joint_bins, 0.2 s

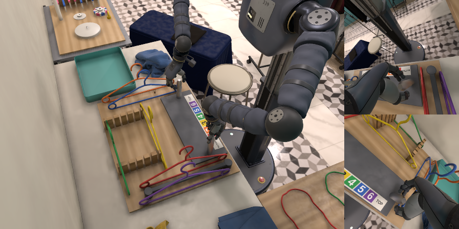R joints 40 51 -86 116 31 -68 70, 347 -181 132, -38 -3 -93, 92 8 -38, 35, tips 15 22 124, 23 72 125, 6 72 125, -10 40 66, -21 39 60. L joints 67 42 -115 108 75 -57 -81, 344 179 133, 33 18 -93, 81 45 37, 35, tips 16 -22 125, 23 -72 125, 6 -71 125, -10 -40 66, -21 -39 60. Torso joints 922. Base. Camera 752 750 1111, -23 -59 -77, -93 37 0

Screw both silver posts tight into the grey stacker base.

149 129 107 123 151 156 41 94 128 128 128 128 128 128 128 128 128 128 128 128 128 128 128 116 138 142 131 111 141 213 92 128 128 128 128 128 128 128 128 128 128 128 128 128 128 128 128 128 128 128
